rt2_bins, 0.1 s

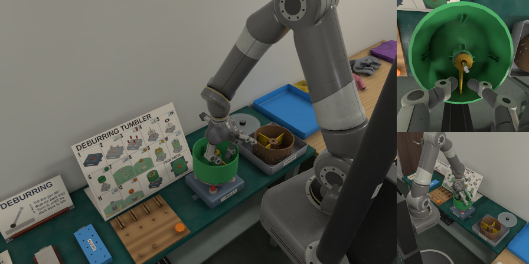R 448 82 995, -1 -11 -99, 13 -99 11, 17, tips 0 -22 176, 30 124 157, 0 19 178, -30 123 158. Base. Camera -245 574 1812, 67 -38 -64, -49 -87 -1

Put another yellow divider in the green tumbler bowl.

0 128 126 140 128 128 128 225 128 128 128 128 128 128 128 128 128 128 128 128 128 128 128
